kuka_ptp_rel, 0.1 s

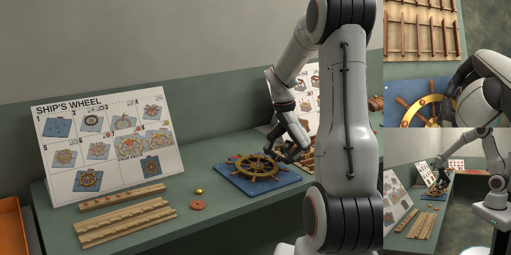R joints 65 17 108 -31 66 88, 273 -477 44, 42 12 -90, -86 -25 -44, 0, tips 24 53 155, 26 78 156, 9 64 88, -14 61 80, -32 60 72. Torso joints 508. Base. Camera 81 583 603, 39 -84 -38, -91 -42 -1

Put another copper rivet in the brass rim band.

PTP_REL {A1 0.03, A2 0.05, A3 0.09, A4 0.03, A5 -0.17, A6 0.06}
